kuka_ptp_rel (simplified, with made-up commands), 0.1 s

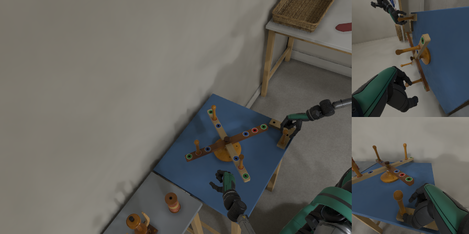R joints 73 70 -87 122 64 -26 63, 458 -93 76, -11 63 -77, 99 17 0, 18, tips 15 23 124, 15 70 125, 6 43 74, -10 40 66, -21 39 60. L joints 60 108 -69 126 -38 7 55, 489 366 180, 84 22 -50, -25 97 -1, 19, tips 15 -23 124, 15 -71 126, 6 -43 74, -10 -40 66, -21 -39 59. Torso joints 231. Base. Camera 62 711 1401, 53 -29 -80, -63 -76 -15

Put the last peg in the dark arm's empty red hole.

R: PTP_REL {A1 -0.66, A2 -0.68, A3 0.08, A4 -0.18, A5 -1.74, A6 0.06, A7 1.38}
R: GRIP(11.6)
L: PTP_REL {A1 -0.06, A2 0.03, A3 0.06, A4 0.05, A5 -0.02, A6 -0.04, A7 0.03}
